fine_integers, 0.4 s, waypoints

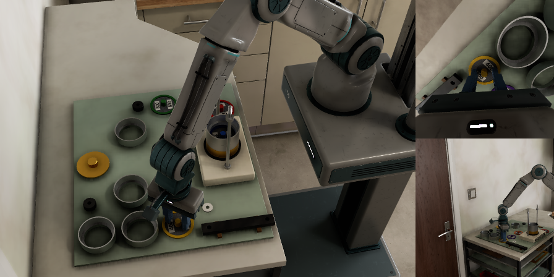R 522 258 28, 0 0 -100, 80 -60 0, 32. Base. Camera 580 893 1059, -13 -63 -76, -98 19 0
52244,25826,2787,-28058,-14087,-27,3179,0,0,0

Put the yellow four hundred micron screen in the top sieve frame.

52229,25841,2800,-28049,-14091,-28,0,-13,0,-3
